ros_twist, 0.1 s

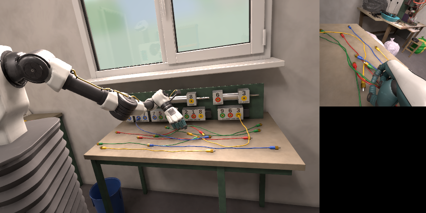R 241 -717 41, 4 -34 -94, -99 -14 1, 0, tips 17 38 106, 20 55 108, 6 44 68, -10 41 60, -21 40 55. Base. Camera -681 -501 478, 95 -10 -29, -15 -98 -14

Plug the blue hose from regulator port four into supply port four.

twist: {linear: {x: 0.078, y: -0.028, z: -0.001}, angular: {x: 0.01, y: -0.02, z: 0.62}}
gripper: {position: 0.000}
thumb: {thumb_x: 0.000, thumb_y: 0.000, thumb_z: 0.000}
index: {index_x: 0.000, index_y: 0.000, index_z: 0.000}
middle: {middle_x: 0.000, middle_y: -0.001, middle_z: -0.011}
ring: {ring_x: 0.001, ring_y: 0.004, ring_z: -0.010}
little: {little_x: -0.002, little_y: 0.007, little_z: -0.016}
cmd_vel: {linear: {x: 0.000, y: 0.000}, angular: {z: 0.00}}
